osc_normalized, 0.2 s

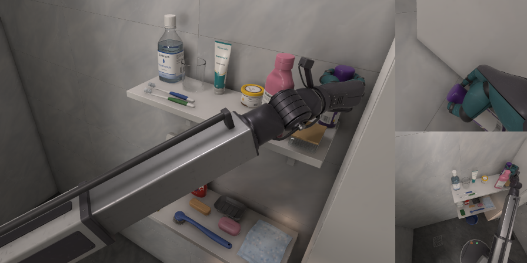R 279 -921 1495, 84 -54 -1, -54 -84 5, 20, tips 22 18 122, 17 73 123, 7 32 70, -8 29 64, -17 31 56. Camera -284 -421 1753, 81 -19 -55, -21 -98 4

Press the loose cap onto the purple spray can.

[0.001, 0.001, 0.012, 0.000, 0.000, 0.000, 0.89, 0.000, 0.000, 0.000, 0.000, 0.000, 0.000, 0.000, 0.000, 0.000, 0.000, 0.000, 0.000, 0.000, 0.000, 0.000]
